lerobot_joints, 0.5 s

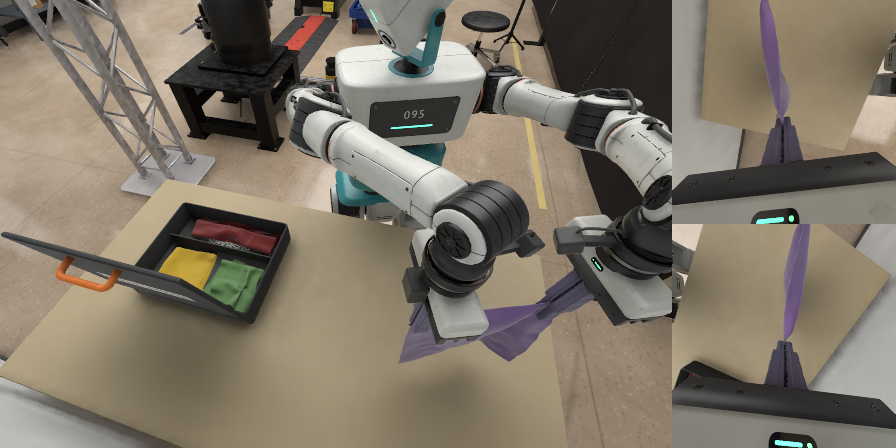R joints 116 0 -112 31 -58 101 -60, 594 -93 308, 0 0 -100, 100 -1 0, 2. L joints 109 7 -88 38 100 -107 -57, 595 115 304, 0 -3 -100, -100 -1 0, 2. Torso joints 395. Base. Camera 746 -230 780, -61 4 -79, 10 99 -2
{"right_j1.pos": 115.8, "right_j2.pos": -0.3, "right_j3.pos": -112.5, "right_j4.pos": 31.0, "right_j5.pos": -57.8, "right_j6.pos": 101.4, "right_j7.pos": -60.2, "right_grip.pos": 2, "left_j1.pos": 109.0, "left_j2.pos": 6.8, "left_j3.pos": -88.3, "left_j4.pos": 37.5, "left_j5.pos": 100.1, "left_j6.pos": -106.6, "left_j7.pos": -56.5, "left_grip.pos": 1, "t1.pos": 395.2, "forward.pos": 0.0, "left.pos": 0.0, "turn_left.pos": 0.0}

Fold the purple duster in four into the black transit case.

{"right_j1.pos": 115.3, "right_j2.pos": -0.8, "right_j3.pos": -112.5, "right_j4.pos": 29.9, "right_j5.pos": -58.0, "right_j6.pos": 101.4, "right_j7.pos": -61.4, "right_grip.pos": 3, "left_j1.pos": 109.3, "left_j2.pos": 5.1, "left_j3.pos": -89.0, "left_j4.pos": 35.5, "left_j5.pos": 99.0, "left_j6.pos": -107.2, "left_j7.pos": -57.9, "left_grip.pos": 0, "t1.pos": 395.2, "forward.pos": 0.0, "left.pos": 0.0, "turn_left.pos": 0.0}
